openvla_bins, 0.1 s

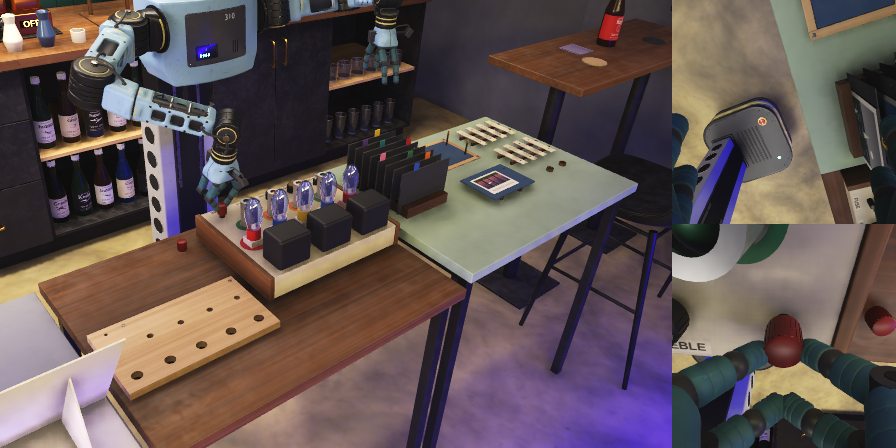R -297 -60 1617, -23 72 65, -69 35 -64, 14, tips 18 -15 130, 19 15 130, -19 4 126, -19 -5 126. L 132 -452 1919, -7 84 54, 38 52 -76, 112, tips 19 66 131, 19 -66 131, -19 -66 131, -19 66 131. Base. Camera 952, 7 -84 -54

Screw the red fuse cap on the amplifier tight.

128 128 128 128 128 128 0 128 128 128 128 128 128 128 128 128 128 128 128 128 128 128 128 128 128 255 128 128 128 128 128 128 128 128 128 128 128 128 128 128 128
